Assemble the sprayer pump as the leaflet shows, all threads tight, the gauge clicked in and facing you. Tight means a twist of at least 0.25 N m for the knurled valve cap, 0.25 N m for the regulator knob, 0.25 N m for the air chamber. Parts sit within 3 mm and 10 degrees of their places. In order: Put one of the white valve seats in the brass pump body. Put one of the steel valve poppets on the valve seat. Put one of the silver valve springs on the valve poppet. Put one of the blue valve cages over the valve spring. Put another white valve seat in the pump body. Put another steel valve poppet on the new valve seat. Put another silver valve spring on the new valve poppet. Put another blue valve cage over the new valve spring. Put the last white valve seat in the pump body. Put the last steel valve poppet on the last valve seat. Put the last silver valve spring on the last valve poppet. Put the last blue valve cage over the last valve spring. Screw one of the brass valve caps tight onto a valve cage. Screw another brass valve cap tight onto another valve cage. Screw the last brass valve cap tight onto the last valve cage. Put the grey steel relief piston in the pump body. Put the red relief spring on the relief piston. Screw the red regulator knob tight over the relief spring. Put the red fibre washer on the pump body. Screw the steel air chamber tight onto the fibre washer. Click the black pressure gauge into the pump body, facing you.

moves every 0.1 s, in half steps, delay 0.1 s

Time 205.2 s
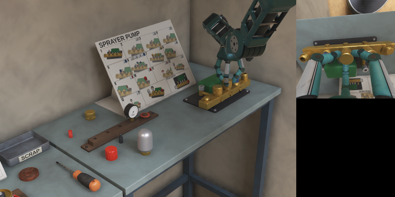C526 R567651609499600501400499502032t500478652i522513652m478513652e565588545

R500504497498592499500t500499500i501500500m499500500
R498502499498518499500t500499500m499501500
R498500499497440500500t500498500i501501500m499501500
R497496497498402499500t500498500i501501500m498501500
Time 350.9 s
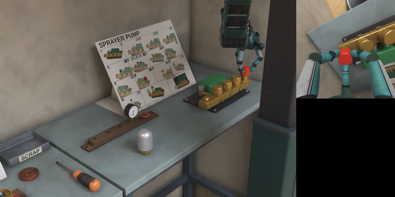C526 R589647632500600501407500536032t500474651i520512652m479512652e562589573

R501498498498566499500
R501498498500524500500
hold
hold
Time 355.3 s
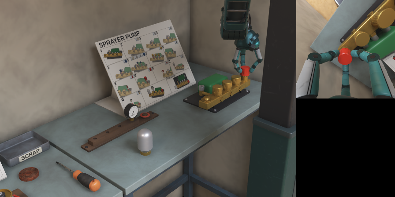C526 R589647632500600501412500548036t500472651i522513652m478513652e562587575

R500500497499392502500
R500498497500384500500
R500500497501384498500t500501500
R501502498501386498500t500500501i499499501m501499501
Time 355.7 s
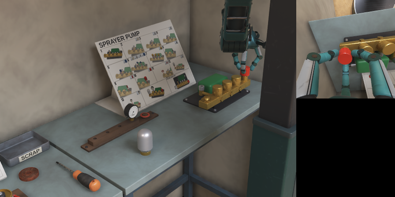C526 R589647632499600499406499466037t500471651i522513652m477513652e561596562

R500500500502386501500t500498501i501500501m500500501
R500500500502392501500t500503499i494497498m506496498
R502500501503434500500t500510497i487492494m513493494
R502500501503486500500t500513495i482490491m516490491
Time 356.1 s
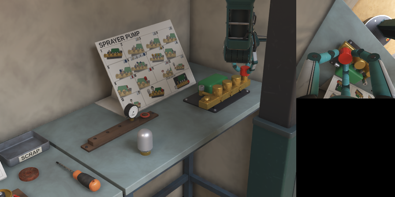C526 R589647631500600500451500413034t500473651i522512652m480512652e562600554

R502500501500544500500
R500500500500590500500
R502498501500612500500m514492493
R502498501500616500500
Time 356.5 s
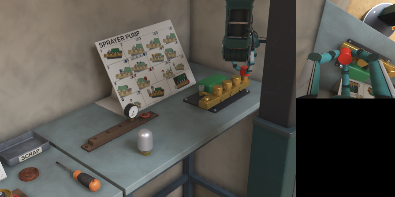C526 R589648632499600500413499451032t500473651i521512652m480511651e561598559

R500498500498616499500
R501498498498616499500
R501498498500616500500
R501498498500608500500
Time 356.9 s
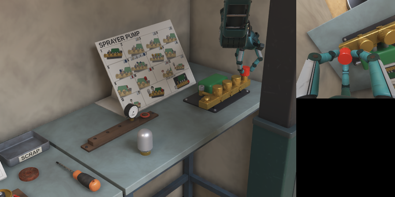C526 R589648632500600501407500536032t500473651i521512652m480511651e562589572

R503498497497568500500
hold
hold
hold
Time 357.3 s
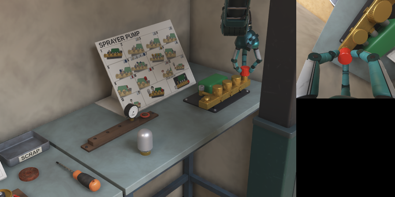C526 R589648632500600500422500562032t500473651i521512652m480511651e563584578

R501498496t500505498i492495497m507496497
R501498496502492501500t500499500i499500500m501500500
R501498496502450501500i501500500m499500500
R500500497500406500500t500498500i501501500m499501500
R500500497500386500500t500499500
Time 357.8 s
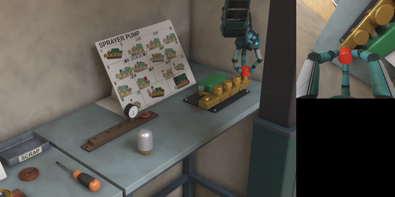C526 R589648632499600500409500541036t500472651i522513652m478513652e562589572

R500500497500382500500
R498500499503382500500t500501500
R500500500503382500500t500500501i498499500m499501500
R503498500503382500500t500498501i499500500m499500500
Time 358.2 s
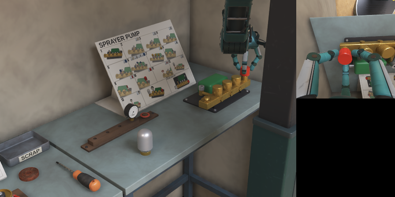C526 R589648631499600499409499458037t500471651i523513652m478513652e561598559

R502498501503390500500t500506498i490494496m510494496
R502498501504432498500t500515494i480489490m520488491
R500498503504484498500t500521491i474485485m526485486
R500498503503544500500
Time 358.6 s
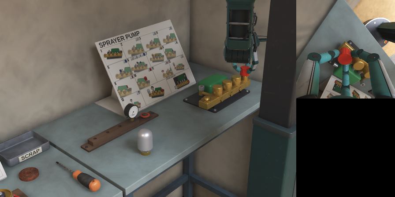C526 R589648631500600499451499413032t500473651i520512652m480512651e562600554

R500498503502592501500
R500498503500612500500
R500498503501616498500
R502498501501616498500
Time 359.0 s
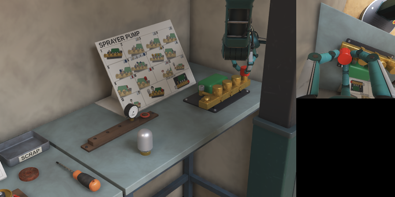C526 R589648631499600500408499461031t500473651i519511651m480511651e560596562

R502498501498616499500t500514494i482489490m518490490
R502498501498616499500t500505498i493496497m507496497
R503498500498600499500t500499500i501500500m499500500
R503498497498520499500t500499500
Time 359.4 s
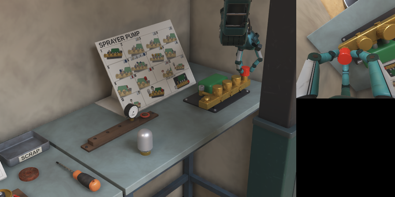C526 R589648632500600501410500544033t500473651i520512652m480512651e562587575

R501498498499432502500t500499500i501500500m499500500
R500500497499392502500t500499500
R501500496500384500500
R500500497501382498500
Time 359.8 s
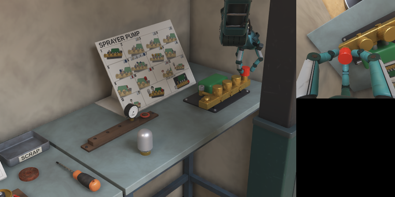C526 R589648632499600499400499499037t500471651i522513652m478513652e561594565

R500500500503384500500t500500501i498499500m498501501
R502500501502384501500t500503501
R502500501503392500500i501500501
R502500501503434500500t500504500
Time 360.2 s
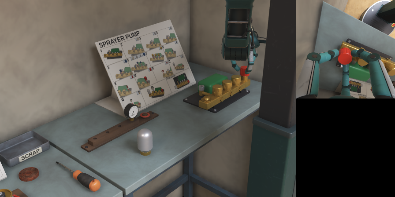C526 R589648632500600499436499423037t500472652i522513653m476514652e562599554

R500500500503484500500t500503499i494496498m506497498
R498500499500544500500t500510495i483490492m515491493
R498502499499592502500t500511495m516491493
R499500502500612500500t500513495i484491492m515491493
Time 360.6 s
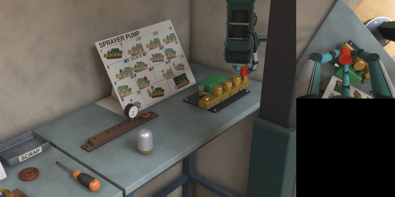C526 R589648631500600499433499426033t500474652i520512652m479512652e561599556

R499498502500616500500t500515494i482489490m517490491
R499500502500618500500t500517493i479488488m520488489
R499500502498618499500t500514494i483490491m516490492
R499498502498616499500t500504499i494497498m506497498
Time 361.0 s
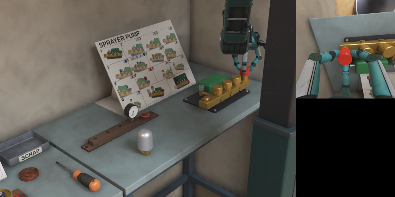C526 R589648632499600501400499504032t500474652i520511652m479512651e561592569

R500498500498600499500t500499500i501500500m499500500
R500498500498520499500t500498500i501501500m499501500
R500498500498434499500t500498500i502501500m498501500
R500500497500392500500
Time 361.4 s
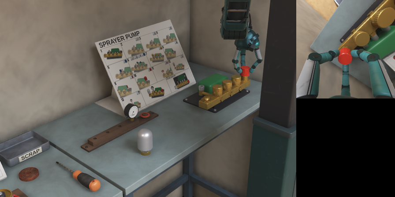C526 R589648632500600500408500540036t500472652i522513652m478513652e561590572

R500500497500386500500
R501500498500384500500
R501500498500384500500t500499500i498499500m501499500
R501500498501384498500m503498500
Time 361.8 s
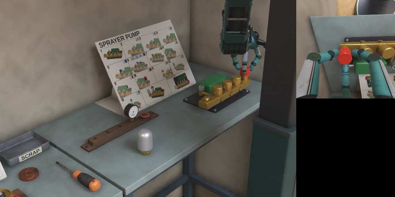C526 R589648632499600499410499456038t500471652i523513652m476514652e561598559

R500500500503394500500
R502500501503434500500i499500500m500500501
R503500500502486501500t500508498i489494496m508496497
R501500498500546500500t500516494i479488489m518490491
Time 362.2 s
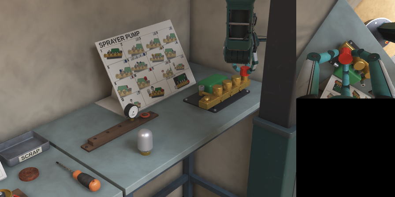C526 R589648632500600500452500412037t500470652i523513653m478513652e562600554

R500500500500592500500t500521491i473484484m525486485
R499500502500612500500t500517493i477487487m522488488
R500500503500616500500t500518492i476486485m524486486
R500500503498616499500
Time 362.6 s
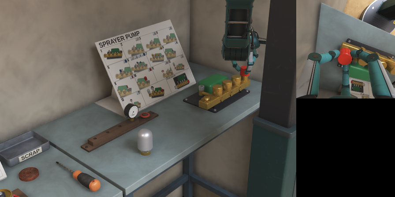C526 R589648631499600501408500461032t500474651i520511652m480512651e560596561

R502498501497616500500
R502498501497616500500
R503498500498608499500
R501498498498568499500
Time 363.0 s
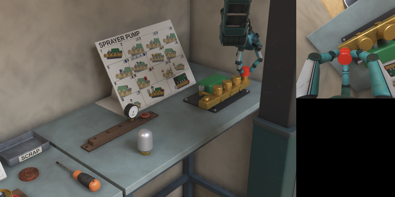C526 R589648632500600501411500545031t500474651i520511652m480512651e562587576

R503498497
R503498497499504502500
hold
Rt500514494i481489490m518489490
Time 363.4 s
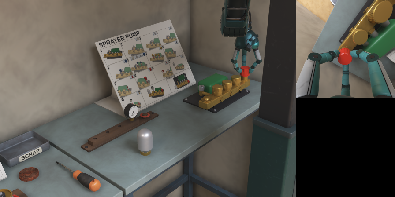C526 R589648632500600501421500562031t500474651i520511652m480512651e563585578

Rt500505498i493496497m506496497
R503498497499492502500t500499500i501500500m499500500
R501498498499452502500t500499500
R501500498500408500500t500498500i501500500m499501500
R500500497500388500500t500499500
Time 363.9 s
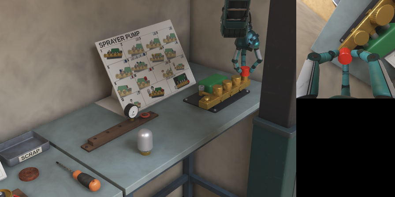C526 R589648632499600500409499540036t500472651i522513652m478512652e562589572

R500500497500386500500
R500500497501384498500t500501500i499499499
R501500498503384500500t500500501m501499501
R501500498502384501500t500502501i500500501m503499501
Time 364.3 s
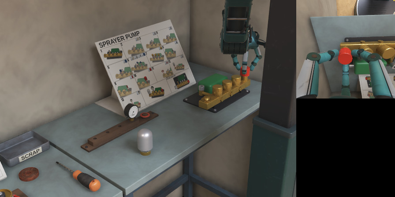C526 R589648632500600499410500456037t500471651i522513652m477513652e561598558

R500500500502394501500t500503501i501500501
R500500500503434500500t500504501m501500500
R500502500503486500500t500503499i494497498m506497498
R498502499499544502500t500510495i484491492m516491492
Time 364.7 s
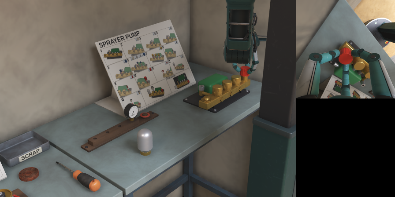C526 R589647632500600500451501413036t500474653i523513653m478513653e562600553

R498502499499590502500t500515492i478487488m523487487
R500502500500612500500t500512495i484491492m517490491
R500500500500616500500t500514494i481489490m521488489
R500500500500616500500t500517493i478487488m524486487
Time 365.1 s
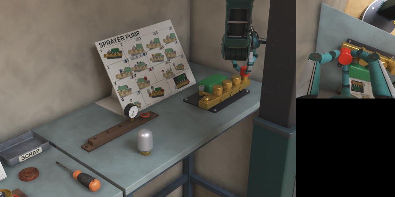C526 R589648632499600500408500461032t500475651i521512652m480512652e561596562

R500500500498616499500t500519491i475486486m526485484
R500500500497616500500
R500498500499606502500
R500498497498566499500
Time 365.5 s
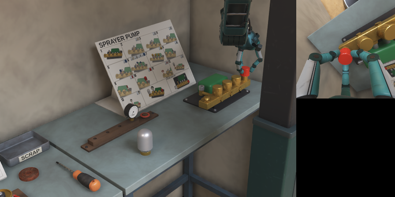C526 R589648632500600500411500545031t500475651i520512652m480512652e563586576

R500498497498524499500
hold
hold
Rt500514494i481489490m520488489
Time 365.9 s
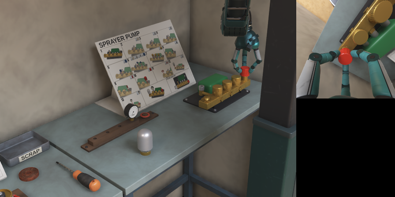C526 R589648632500600500422500562031t500475651i520512652m480512652e563584578

R500498497500490500500t500505498i493496497m507496497
R498498499502450501500t500499500i501500500m499500500
R498500499502406501500t500499500
R500500497500388500500t500499500i501501500m499501500
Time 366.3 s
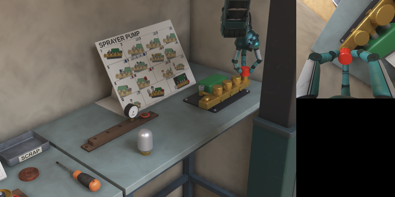C526 R589648632499600500409499541035t500473652i522513652m478513652e562589572

R498500499500384500500t500499500i501501500m499501500
R500500500501382498500
R502500501503382500500t500498501i498499501
R500498500503384500500t500503499i495497498m506497498
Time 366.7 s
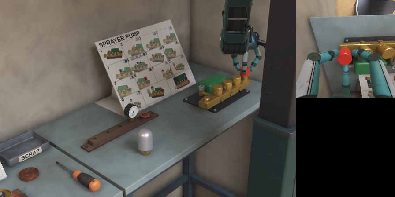C526 R589648631500600499410499457038t500472652i523513652m477513652e561598559

R500498500503392500500t500511496i485491493m516491493
R502498501503434500500t500520492i476486486m525486486
R502498504503484500500t500521491i475486485m525486485
R500498503502544501500t500518492i479488488m521488488
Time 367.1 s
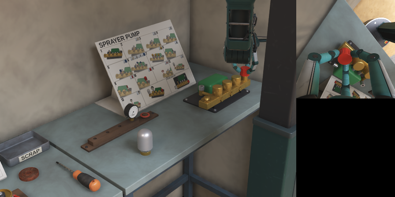C526 R589648631500600499451499413032t500473652i520511651m480511651e562600554

R500498503502592501500t500519492i478487487m523487487
R500498503500612500500t500520491i477487486m524486486
R500498503500616497500
R502498501500618497500
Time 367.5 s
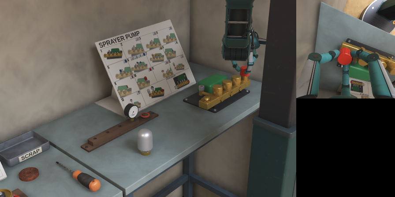C526 R589648631499600500408499460031t500473651i519511651m480511651e560596562

R502498501498618499500
R502498501498616499500
R503496500498608499500
R504496498498568499500
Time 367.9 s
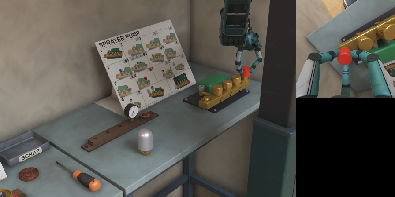C526 R589648632500600501411500545031t500473651i519511651m480511651e562586576

hold
R503496497499504502500
hold
hold
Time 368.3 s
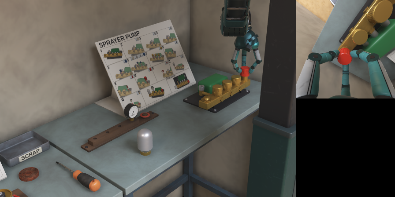C526 R589648632500600500422500562031t500473651i519511651m480511651e563584578

Rt500515494i483489491m518489490
R503496497500490500500t500505498i494496497m507496497
R503498497500450500500t500499500i501500500m499500500
R503498497500408500500t500499500
